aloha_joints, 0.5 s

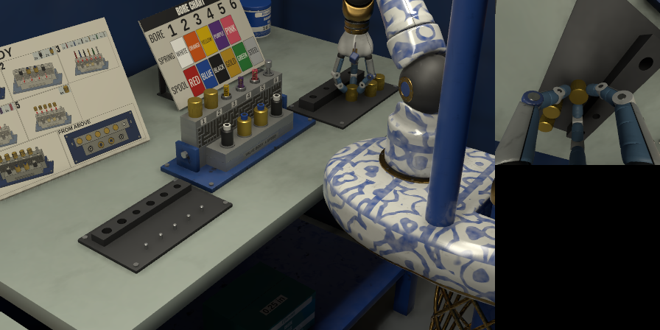R joints 28 43 -21 96 21 44 -58, 423 -339 47, 0 -1 -100, 100 0 0, 28, tips 0 -21 147, 20 12 147, -19 11 147. Torso joints 544. Base. Camera -531 1280 938, 54 -67 -52, -78 -62 -1
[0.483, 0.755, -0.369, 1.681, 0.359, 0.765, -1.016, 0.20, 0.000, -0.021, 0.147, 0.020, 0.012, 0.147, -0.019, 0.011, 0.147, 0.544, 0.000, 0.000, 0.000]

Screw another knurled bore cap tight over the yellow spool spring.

[0.491, 0.738, -0.356, 1.675, 0.334, 0.790, -1.065, 0.07, 0.000, -0.004, 0.139, 0.000, 0.000, 0.136, 0.000, 0.000, 0.136, 0.544, 0.000, 0.000, 0.000]
